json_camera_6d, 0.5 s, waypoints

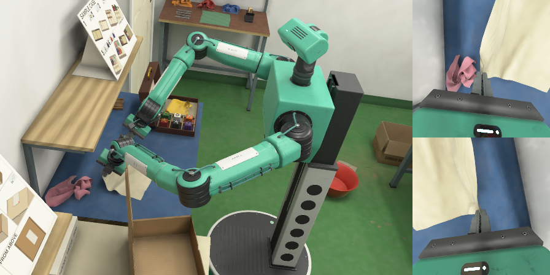R -355 16 1773, -57 65 50, -79 -60 -11, 2. L -408 143 1600, -50 50 70, 82 53 21, 2. Base. Camera 2007, 13 -78 -61
{"right": {"position": [-0.355, 0.016, 1.773], "rotation": [-0.226, 0.461, -0.858, -0.791, -0.601, -0.115], "gripper": 0.002}, "left": {"position": [-0.408, 0.143, 1.600], "rotation": [0.267, -0.684, 0.679, 0.822, 0.529, 0.210], "gripper": 0.002}, "base": [0.000, 0.000, 0.000]}

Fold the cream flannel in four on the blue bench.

{"right": {"position": [-0.318, 0.012, 1.759], "rotation": [-0.220, 0.488, -0.844, -0.789, -0.599, -0.141], "gripper": 0.003}, "left": {"position": [-0.369, 0.140, 1.584], "rotation": [0.254, -0.637, 0.728, 0.806, 0.556, 0.205], "gripper": 0.003}, "base": [0.000, 0.000, 0.000]}
